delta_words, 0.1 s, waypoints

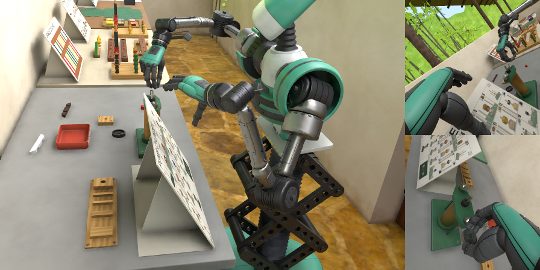R -141 509 1373, 1 100 -1, -39 0 -92, 24, tips 15 26 124, 24 65 126, 7 65 125, -10 42 56, -22 42 51. L -19 419 982, -40 80 45, 53 60 -60, 96, tips 15 12 123, 21 -106 124, 4 -106 125, -13 -107 122, -28 -104 102. Base. Camera 1536, 3 46 89, 100 -7 0

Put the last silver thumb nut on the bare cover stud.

R left 10 up 33 near 40 cw 7 close 14t501514496i499492498m500493498r500499501l501500500 L right 0 B500500500
